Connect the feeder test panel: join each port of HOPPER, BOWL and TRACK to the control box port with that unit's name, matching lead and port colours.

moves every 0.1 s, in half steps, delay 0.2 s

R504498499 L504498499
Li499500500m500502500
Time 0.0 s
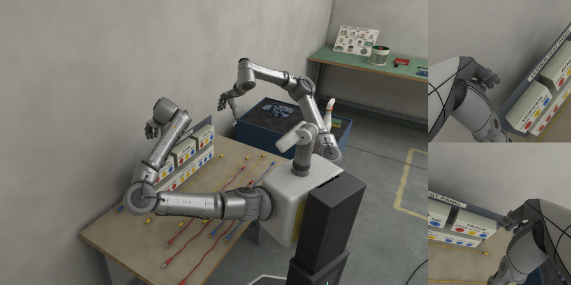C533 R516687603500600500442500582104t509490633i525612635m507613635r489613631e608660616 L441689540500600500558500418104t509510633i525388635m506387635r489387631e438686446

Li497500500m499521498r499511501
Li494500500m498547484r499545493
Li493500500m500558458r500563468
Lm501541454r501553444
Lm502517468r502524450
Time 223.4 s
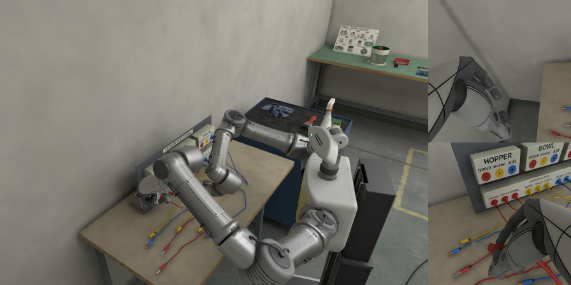C533 R477741498448581472473515595001t518537621i520561623m507549568r489546560e523678568 L452679436499598518600500505010t517468622i518430624m507453580r489457571e530663367

R527502613494528498500t501511497e538486577
R529506613494528498500t501511497e544478573
R531504611494526500500t501511497e548488575
R531504611496526500500t501511496
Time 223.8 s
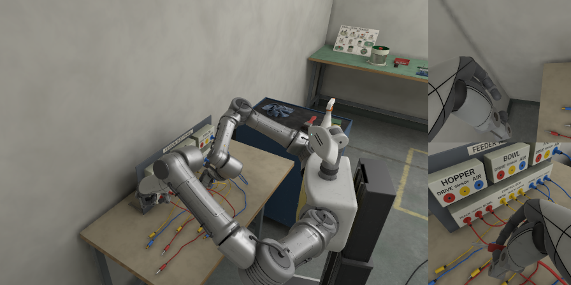C533 R482738521444580479492520598001t518537621i520561623m507549568r489546560e531673584 L452679436499598518600500505010t517468622i518430624m507453580r489457571e530663367

R529506613496528498500t501511496
R529506613494528498500t501511496
R529506613494528500500t501511497
R529506611494528500500t500509497i501490495
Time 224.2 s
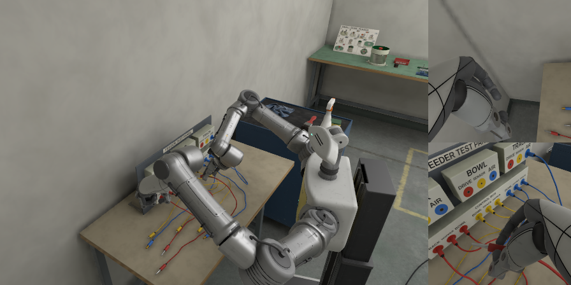C533 R489739547441580488514525596001t518537621i520561624m507549568r489546560e545672605 L452679436499598518600500505010t517468622i518430624m507453580r489457571e530663366

R529504611494528500500t500505499i500494497
R529504611494528500500t500504499i500495498e572506558
R527504611494526500500
R527504611496526500500
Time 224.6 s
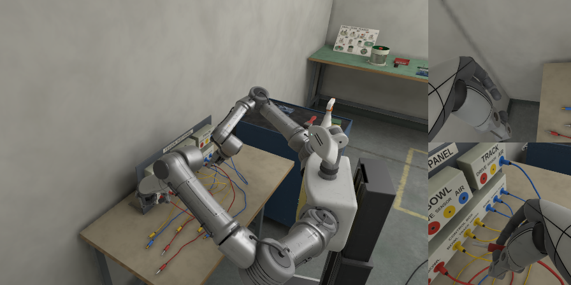C533 R494741569439579495530529591002t517537622i519561624m507549568r489546560e556674617 L452679436499598518600500505010t517468622i518430624m507453580r489457571e530663366

R527506609496526500500
R519506599496524500500t500505498i501494497
R508508584496520500500t500504498
R488508564498512500500
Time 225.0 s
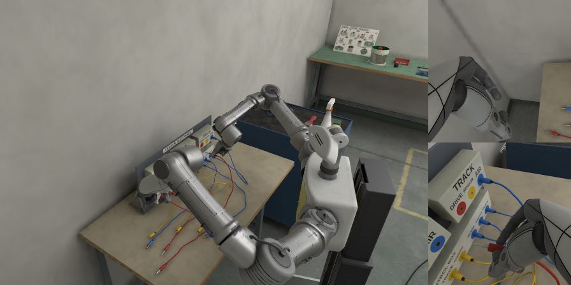C533 R499742592439579503547533582002t517536622i519561624m507549568r489546560e573676628 L452679436499598518600500505010t517468622i518430624m507453580r489457571e530663366

R475508543t500505499
R475506523500502500500t500506499
R484504512t500507498i501493496
R494500506t500505498i501494497
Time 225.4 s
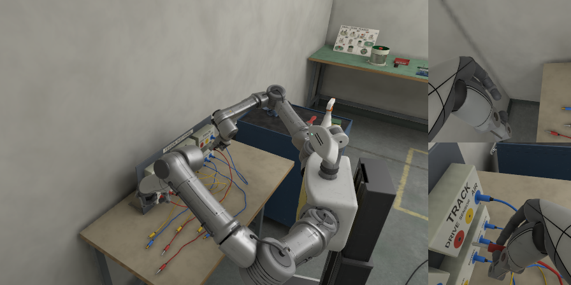C533 R497744607440579507554534576003t517536621i519561624m507549568r489546560e579679631 L452679436499598518600500505010t517468622i518430624m507453580r489457571e530663366

Rt500505499i501495498
Rt500505499
Rt500505499
Rt500505498
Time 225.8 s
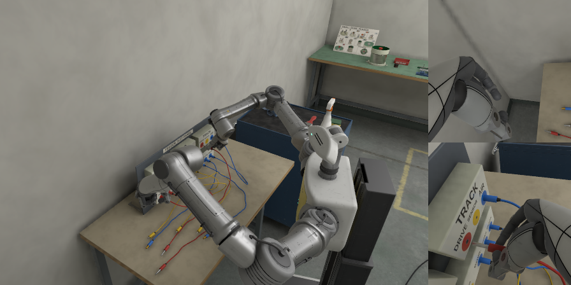C533 R494745609440579508555534576002t517536622i519561624m507549568r489546560e578679631 L452679436499598518600500505010t517468622i518430624m507453580r489457571e530663366

hold
R500500498
hold
hold
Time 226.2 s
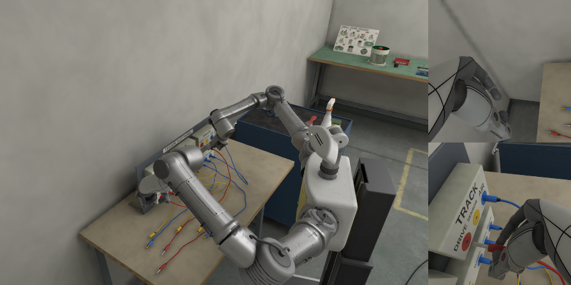C533 R494745609440579508555534576002t517536621i519561624m507549568r489546560e578679631 L452679436499598518600500505010t517468622i518430624m507453580r489457571e530663366

R502498498
Rt500504499
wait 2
R502498502
R500498504500502500500
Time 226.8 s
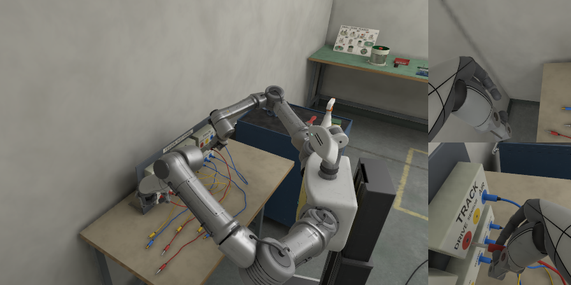C533 R494745609440579508555534576002t517536621i519561624m507549568r489546560e578679631 L452679436499598518600500505010t517468622i518430624m507453580r489457571e530663366

R500498504498502498500
R498496506498502498500
R496496508500502498500e490494494
R494498508
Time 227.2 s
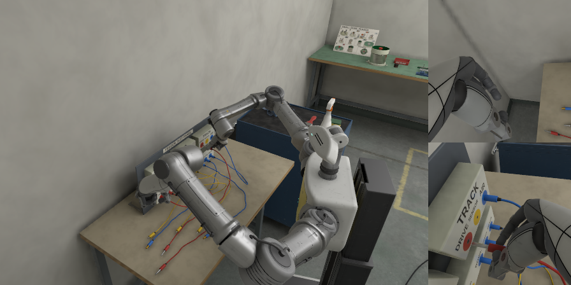C533 R494745609440580508556534576002t517536621i519561624m507549568r489546560e578679631 L452679436499598518600500505010t517468622i518430624m507453580r489457571e530663366

R494498504500502500500
R496498504
hold
hold
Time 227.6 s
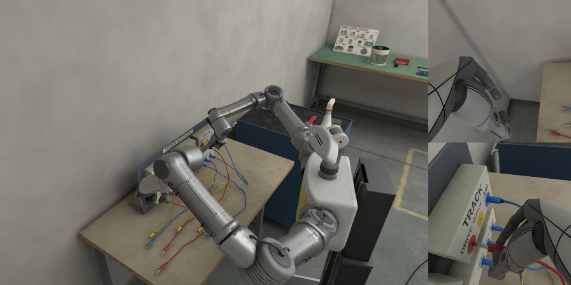C533 R492745611441580509557534575002t517536621i519561624m507549568r489546560e576679630 L452679436499598518600500505010t517468622i518430624m507453580r489457571e530663366

hold
hold
R498498502t500509498i502490495m500500501r500500501
R494498506t501514495i503485491
R488498510t501516494i503484490
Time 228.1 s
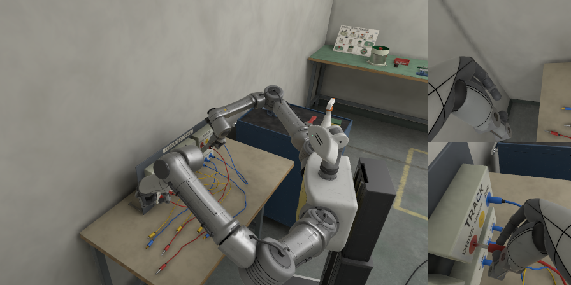C533 R492745611441580509557534575002t517536621i519561624m507549568r489546560e576679630 L452679436499598518600500505010t517468622i518430624m507453580r489457571e530663366

R484498512t501516494i503483490
R482500513t501516495r500500499
R482502515t501520493i502481489m500500499
R482502513t502523491i504478486
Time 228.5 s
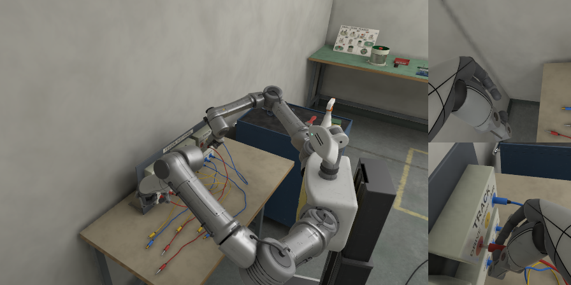C533 R489745613441580509557534574001t518537621i521560623m507549568r489546561e575679630 L453679436499598518600500505010t517468622i518430624m507453580r489457571e530663366

R478502515t503527488i505475483
R475504517t503530486i506472480
R480504515t504533483i507470477
R490500510t504534482i507469476
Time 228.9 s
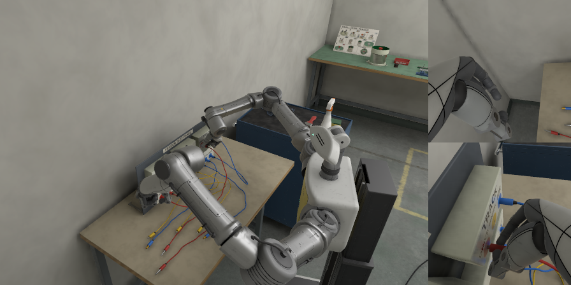C533 R486745614441580509557534575001t518538621i519560623m507549568r489546560e574680629 L453679435499598518600500505010t517468622i518430624m507453580r489457571e530663367

Rt504534482
R494498508t504534482
R496498506t504534482
Rt504534482
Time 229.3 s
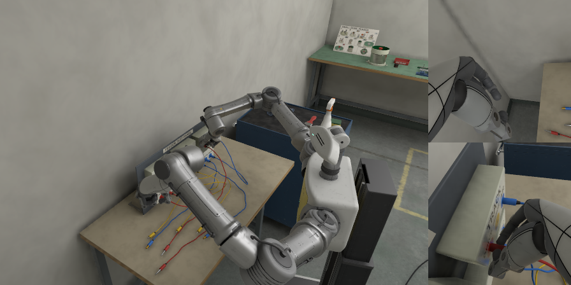C533 R485745615441580509557534575000t518538621i519560622m507549568r489546560e573680629 L453679435499598518600500505010t517468622i518430624m507453580r489457571e530663367

Rt504534482
Rt504534482
Rt504534482
Rt503526488i505475484
R500498504t501509497i502490496
R502498502500500500500t500499500i500500501
R504496500i500501500
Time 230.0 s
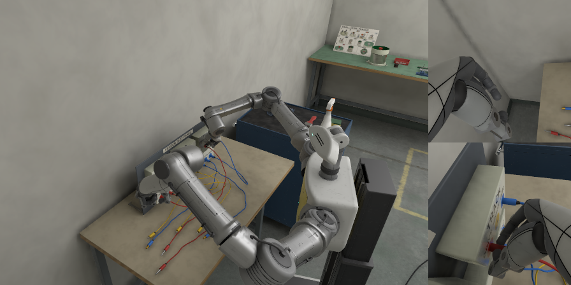C533 R486745615441580509557534575000t518538621i519560622m507549568r489546560e573680629 L453679436499598518600500505010t517468622i518430624m507453580r489457571e530663367

R508488498
R514478492500496500500t500500499i500500499
R522470485502492500500t500498500i500502499
R527470475504484498500t499497500i499504499
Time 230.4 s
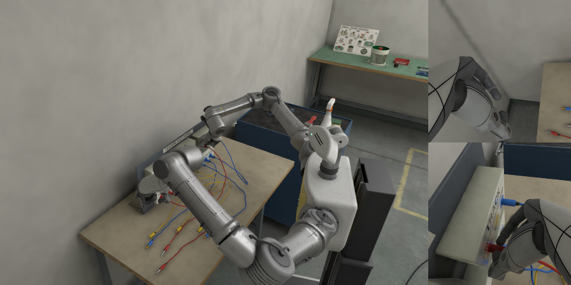C533 R486744615441580509557534575003t517536622i519562623m507549568r489546560e574679629 L452679436499598518600500505010t517468622i518430624m507453580r489457571e530663367

R527478465506476498500i499505500m500499504r500499503
R522500445508470498500t500498500i499505501m500499506r500498506
R516520426508466498500m500500506r500497507
R513534414508466498500t500499501m499500507r500498507e468500487
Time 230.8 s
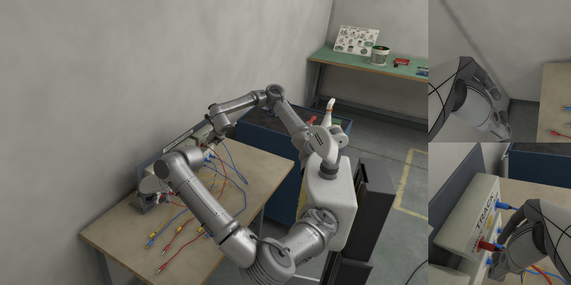C533 R491738610441581504548531582007t517534621i519566622m507548568r489546561e578677630 L452679436499598518600500505010t517468622i518430624m507453580r489457571e530663366

R511542406508466500500m499500506r500500505
R511544404508466500500m500499505
R511546404508466500500m500500502r500500502
R511544404508468500500m500500501
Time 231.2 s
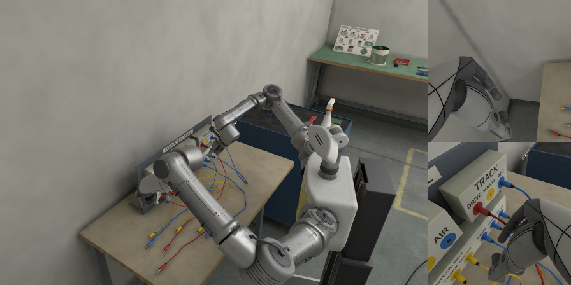C533 R493745592441581495527525593009t517533622i518569623m507547577r489543570e573677628 L452679436499598518600500505010t517468622i518430624m507453580r489457571e530663366

R511546404506468500500m500500501
R509546404506466500500e429514454
R509546404508466500500e427518452
R511544404508466502500e428526446
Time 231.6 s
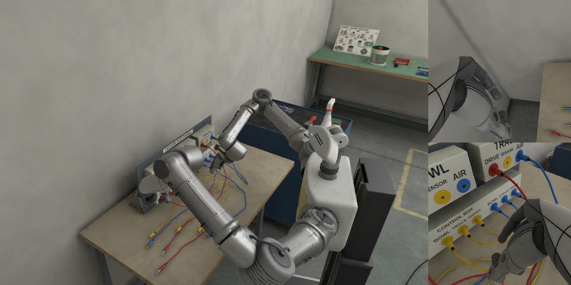C533 R495755571444581486503519598009t517533622i518569623m507547580r489543571e559680622 L452679436499598518600500505010t517468622i518430624m507453580r489457571e530663366

R511544404506466504500
R511544404506466504500
R511544406506468504500
R511546406506468504500
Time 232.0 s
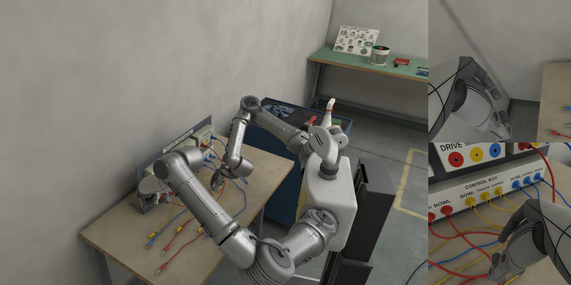C533 R497765549447582477478513597009t517533622i518569623m507547580r489543571e543685610 L452679436499598518600500505010t517468622i518430624m507453580r489457571e530663367

R509544406506466506500
R509542408506466506500
R508540414506466504500e460530433
R508532422506466504500e468518437
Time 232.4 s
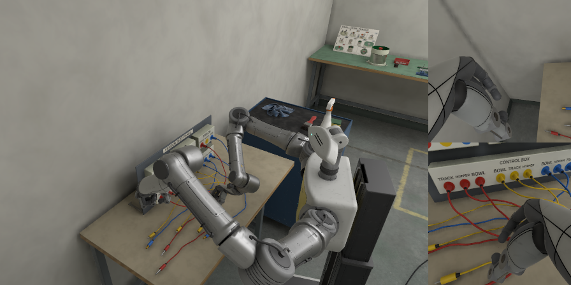C533 R499775528451581469455507589009t517533622i518569623m507547580r489543571e530694594 L452679436499598518600500505010t517468622i518430624m507453580r489457571e530663367

R508524436504468506500
R507516456502476506500
R507510476502486504500
R502502490500492502500
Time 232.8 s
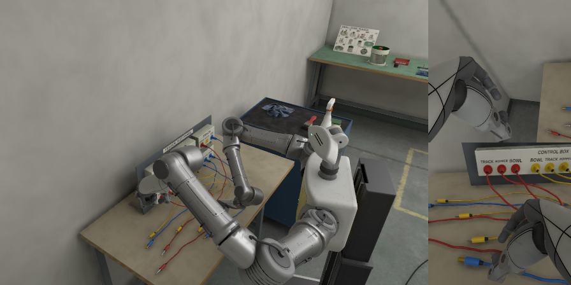C533 R500783511457581461434501575009t517533622i518569623m507547580r489543571e522699581 L452679436499598518600500505010t517468622i518430624m507453580r489457571e530663367

hold
hold
hold
hold
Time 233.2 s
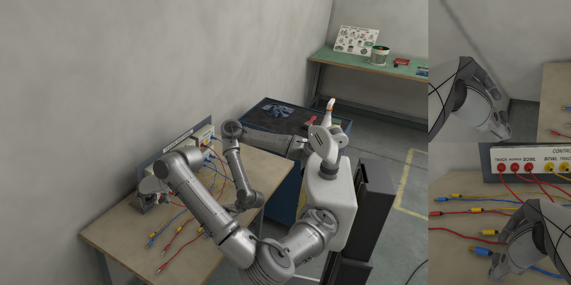C533 R500784507458581458429500570009t517533622i518569623m507547580r489543571e521700578 L452679436499598518600500505010t517468622i518430624m507453580r489457571e530663367

hold
R504498502
R504498504
hold
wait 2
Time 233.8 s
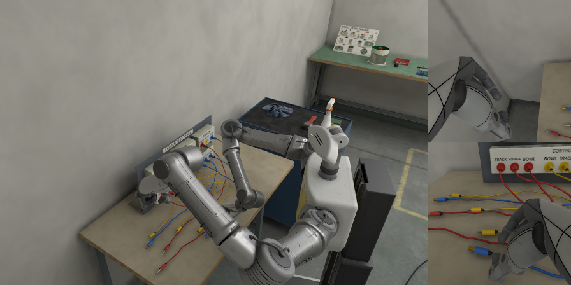C533 R501784507458581458429500570009t517533622i518569623m507547580r489543571e522700579 L452679436499598518600500505010t517468622i518430624m507453580r489457571e530663366

R496504496
R488508490
R479516481
R471520477
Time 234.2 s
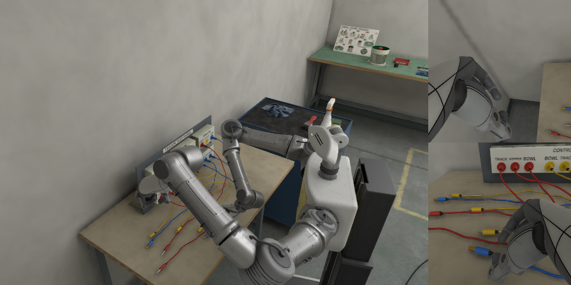C533 R500785507459581458429500570009t517533622i518569623m507547580r489543571e521700579 L452679436499598518600500505010t517468622i518430624m507453580r489457571e530663366

R473522481500500500500
R480522485
R490522494500500500500
R500520498
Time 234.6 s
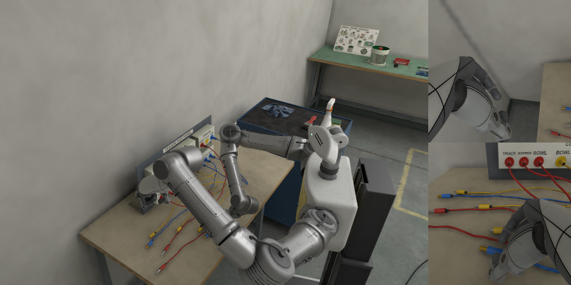C533 R494789502459581458429500570009t517533622i518569623m507547580r489543571e520703575 L452679435499598518600500505010t517468622i518430624m507453580r489457571e530663366

R504514500
R502508500
R502504502t500499500
hold
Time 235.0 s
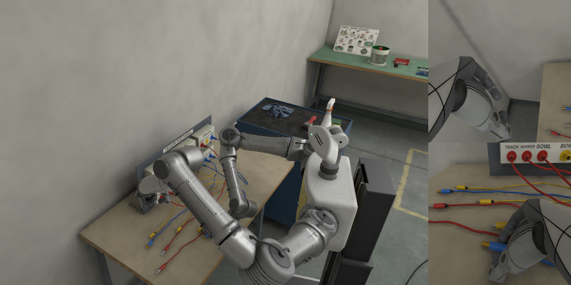C533 R493793501459581458429500570009t517533622i518569623m507547580r489543571e519707573 L452679436499598518600500505010t517468622i518430624m507453580r489457571e530663367

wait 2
R502504502t500500501
Rt500503501i500496501
hold
Rt500504501
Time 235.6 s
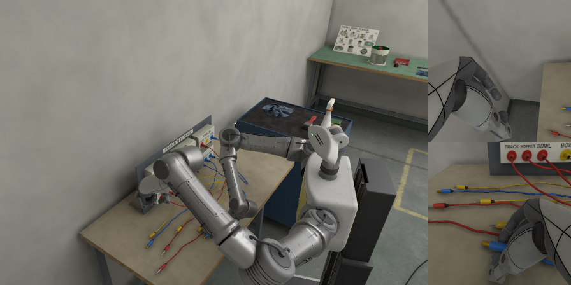C533 R493793501459581458429500570009t517533621i518569623m507547580r489543571e519707574 L452679436499598518600500505010t517468622i518430624m507453580r489457571e530663367

Rt501504500i501495500
Rt501504500
Rt501504500i500495500
Rt500501500i500499499
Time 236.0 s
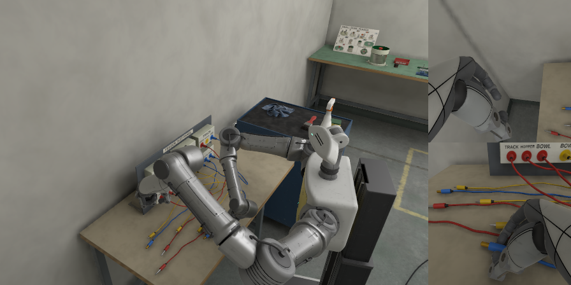C533 R493793501459581458429500570004t517535622i519564624m507547580r489543571e519707574 L452679436499598518600500505010t517468622i518430624m507453580r489457571e530663367

Rt500503499i500497498m500500499r500500499
Rt500504499i500495498m500500496r500500497
Rt500504499
Rt500504500i501496499m500500496r500500497
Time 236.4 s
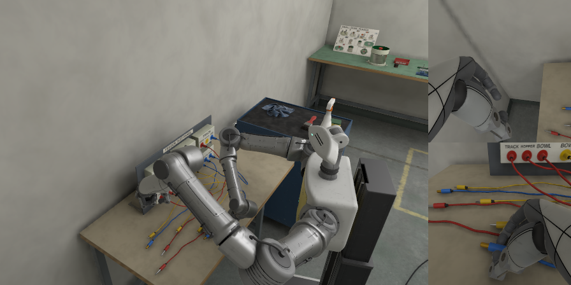C533 R493793501459581458429500570002t517536621i519563623m507547580r489543571e519707574 L452679436499598518600500505010t517468622i518430624m507453580r489457571e530663367

Rm500500497r500500497
hold
Rt500504499m500500497r500500497
Rt500505499i500495498m500500497r500501497
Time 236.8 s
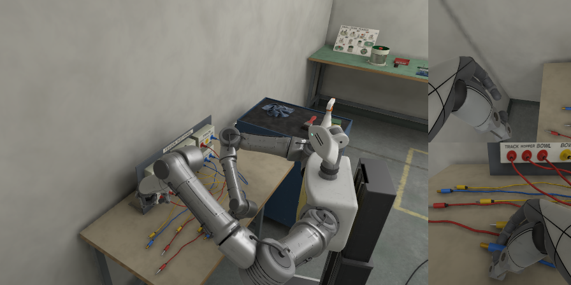C533 R493793501459581458429500570002t517536622i519562623m507547574r489543567e519707574 L452679436499598518600500505010t517468622i518430624m507453580r489457571e530663367

R500500502t500509498i501491496m500500497
R500496502t501512497i502489495m500501497r500501498
R502482502t501512496r500501498
R502468506500502500500t501510497m500501498r500501498
R501456518498508500500t500506498i500494497m500501498r500501498
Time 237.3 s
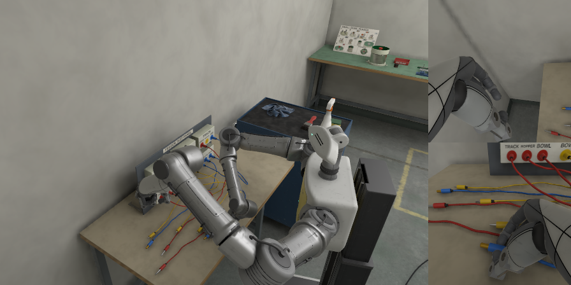C533 R493793501459581458429500570001t517537622i519562623m507547570r489544563e519707574 L452679436499598518600500505010t517468622i518430624m507453580r489457571e530663367

R501450534496516498500t500504499i500495498r500501498
R500452554494526496500t500505499r500501499
R500456568494532496500t500506498
R498458576494536496500t500507498i501493497
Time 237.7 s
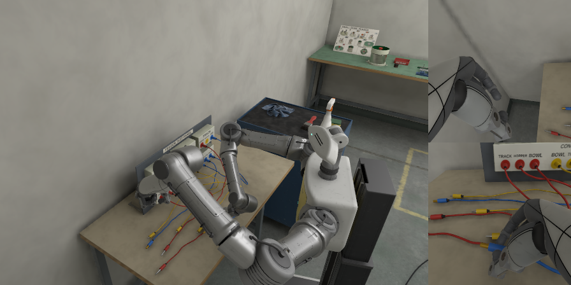C533 R493785505457581460433502575002t517537622i519562624m507549568r489546561e521701577 L452679435499598518600500505010t517468622i518430624m507453580r489457571e530663367

R498460578492536494500t500509497i501491496
R498460580492538494500t501510496i502490495
R498460578492538494500t501511496i502489495
R498458578494538496500t500512496i502488494e533472545
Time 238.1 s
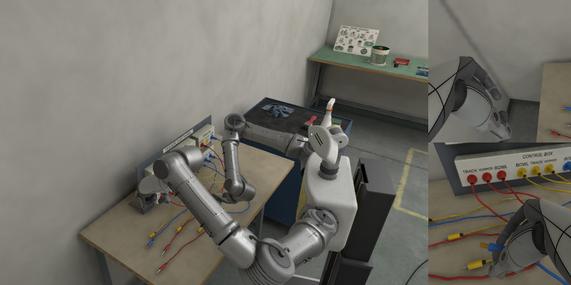C533 R492775523451581468457509590002t517537622i519562624m507549568r489546560e528695592 L452679436499598518600500505010t517468622i518430624m507453580r489457571e530663366

R498460578494536496500t501512496
R496460578492538496500t500513496
R498458578492538496500t500511496i502490495
R498458578492538498500t500509497i502491496
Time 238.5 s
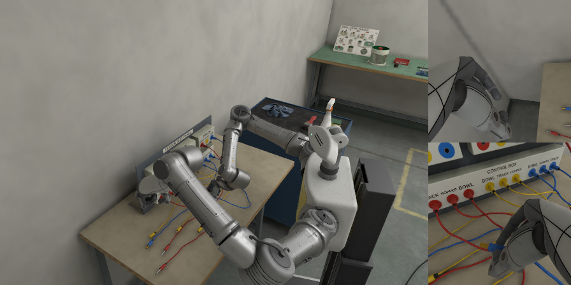C533 R491768538446581477481515597001t518537622i519561623m507549568r489546560e534690600 L452679436499598518600500505010t517468622i518430624m507453580r489457571e530663366

R498460578492536500500t500508497i501492496
R498460578490536502500t500509497i501491496
R498460578490538502500t500505498i501495497
R498460578492538502500t500507498i501493497
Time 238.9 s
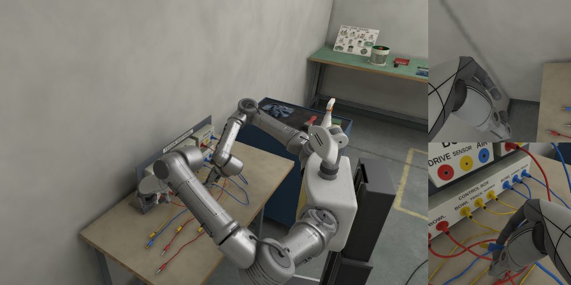C533 R489758557442581488511522597001t518537622i519562624m507549568r489546560e546685612 L452679436499598518600500505010t517468622i518430624m507453580r489457571e530663366

R496460578492538502500t500506498i501494497
R496460578492536502500t500506499i501494498
R496460578492536502500t500506498i501494497e535484521
R492466570492532500500t500508497i502492496
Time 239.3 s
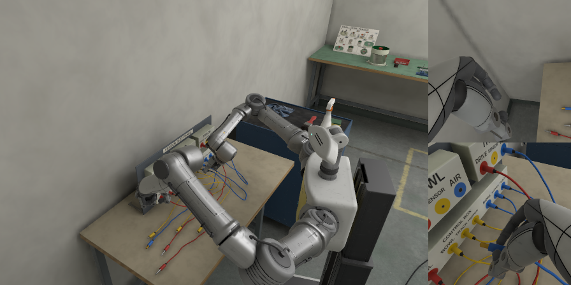C533 R489751572440580498534528589002t517537622i519562624m507549568r489546560e553684618 L452679436499598518600500505010t517468622i518430624m507453580r489457571e530663366

R484476560494524500500t499506498i501493497
R475492547498514500500t500508498
R469502537500508502500t500509497i501491496
R475506523t500510496i502490495
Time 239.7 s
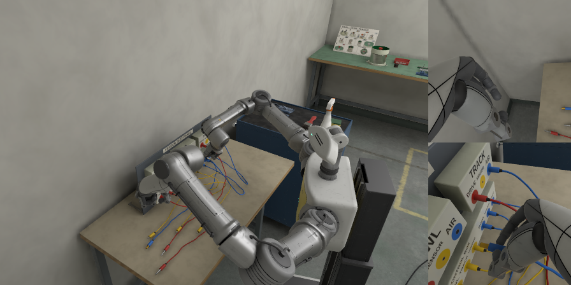C533 R486744587441580507554533578002t517537622i519562624m507549568r489546560e559681622 L452679436499598518600500505010t517468622i518430624m507453580r489457571e530663366

R486504514t500509497i502491496
R494500506t499507497i501492496
Rt499505498i501494497
Rt499505498
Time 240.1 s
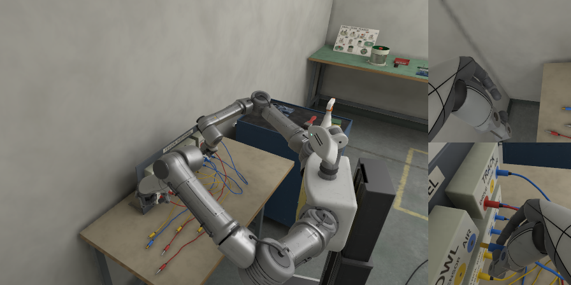C533 R480745593441580509556534575001t518538622i519562624m507549568r489546560e559682622 L452679436499598518600500505010t517468622i518430624m507453580r489457571e530663366

Rt499506498
Rt499506498
Rt499506499
R504498498t499506498
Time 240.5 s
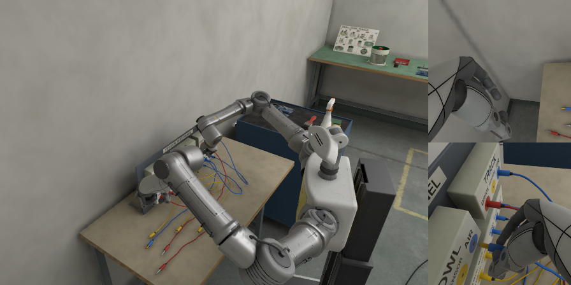C533 R480745593440580509556534576002t517537622i519562624m507549568r489546560e558683622 L452679436499598518600500505010t517468622i518430624m507453580r489457571e530663366

Rt499506498
R502498498t499506498i501495498
Rt499506498
Rt499506498
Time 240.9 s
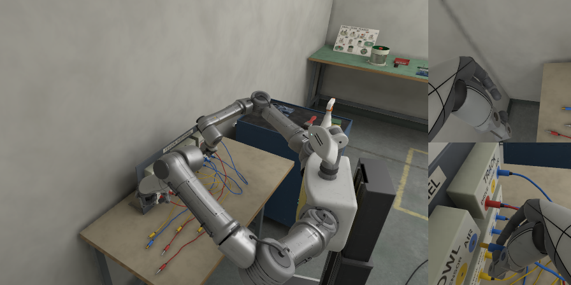C533 R480745593440580509556534576002t517537622i519562624m507549568r489546560e558683622 L452679436499598518600500505010t517468622i518430624m507453580r489457571e530663366

Rt499506498
Rt499506498
R502498502t499506498
R500498504498498498500t499506498
R498498506t499506498
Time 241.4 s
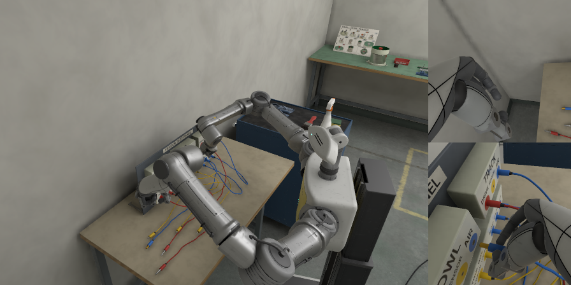C533 R480745593440580509556534576002t517537622i519562624m507549568r489546560e558683622 L452679436499598518600500505010t517468622i518430624m507453580r489457571e530663366

R496498508498498496500t499506498
R494498510498498496500t499506498
R494498510498498498500t499506498
R494498506t499506498
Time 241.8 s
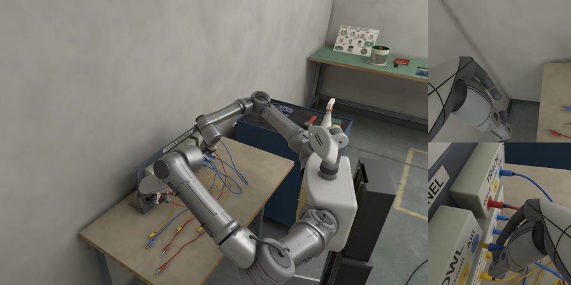C533 R479745594442581507556533576002t517537622i519562624m507549568r489546560e558683622 L452679436499598518600500505010t517468622i518430624m507453580r489457571e530663366

R496498504t499506498
R498498504t499506498
Rt499506498
Rt499506498
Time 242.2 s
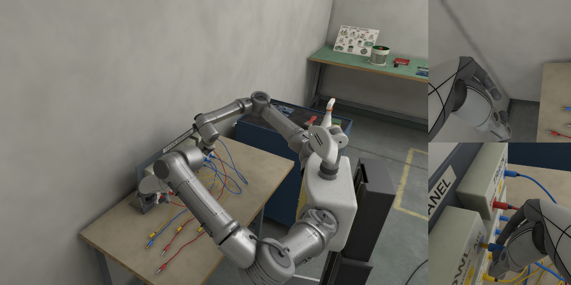C533 R477745595443582506555534576002t517537622i519562624m507549568r489546560e558683622 L452679436499598518600500505010t517468622i518430624m507453580r489457571e530663366

Rt499506498
Rt499506498
R500498502t499510497i501490495m500499501r500500501
R496498506t500516494i503485492
R490500510t500517493i503483490m500500501
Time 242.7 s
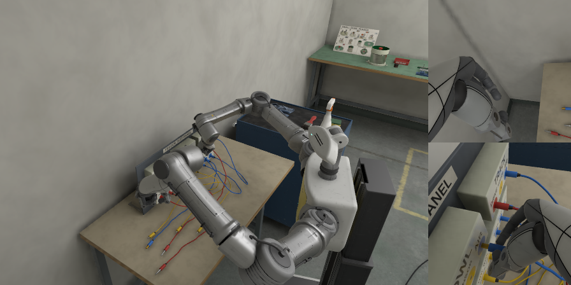C533 R477744595442582506555534576002t517537622i519562624m507549568r489546560e558683622 L452679436499598518600500505010t517468622i518430624m507453580r489457571e530663366

R484502514t501521491i504480488
R478504515t501523489i501478486m500501499r500500499
R480504513t502527487i502476484
R484502514t503531485i506473482
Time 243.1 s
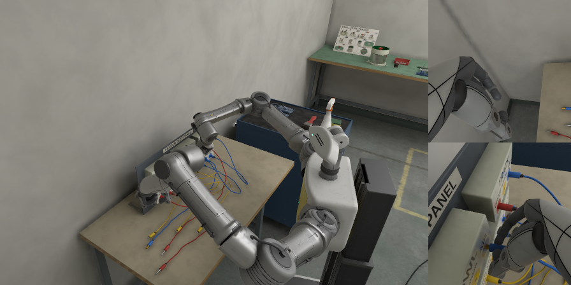C533 R475744597443582506556534576000t518538622i521560623m507548569r489546561e558683621 L453679436499598518600500505010t517468622i518430624m507453580r489457571e530663367

Rt504533483i507470478
Rt504535481i507469476
R492500512t504534481
R492500510t504534481
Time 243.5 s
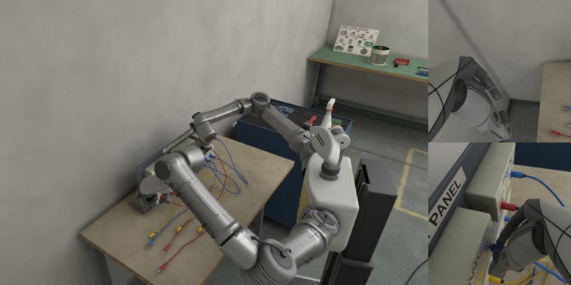C533 R474744597443582506555533576000t518538622i519561623m507549568r489546560e557684621 L453678435499598518600500505010t517468622i518430624m507453580r489457571e530663367

Rt504534481
R498500506t504534481
Rt504534481
Rt504534481
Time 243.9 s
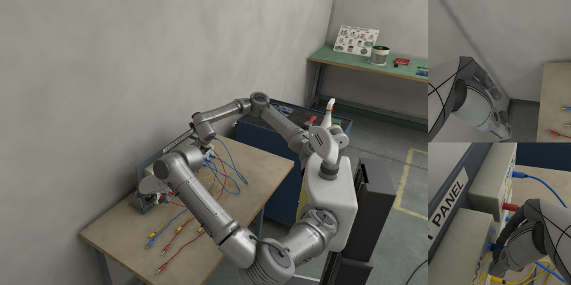C533 R473744598443582506555533576000t518539622i519561623m507549568r489546560e557684621 L452679436499598518600500505010t517468622i518430624m507453580r489457571e530663367

Rt504534481i507469476
R498500506t502519492i504482490
R502500504t500500499i500499500
R504496502t500499500i500501500
R506492500
R510484496500498498500t500501500i500501500
